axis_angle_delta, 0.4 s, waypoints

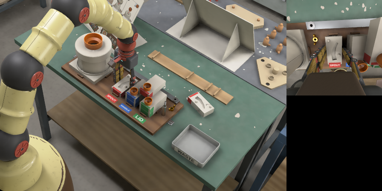R 629 171 35, 0 0 -100, 14 -99 0, 61. Camera -153 -745 1316, 46 47 -75, 76 -65 6

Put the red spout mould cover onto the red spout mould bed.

position: 0.0 0.0 7.3
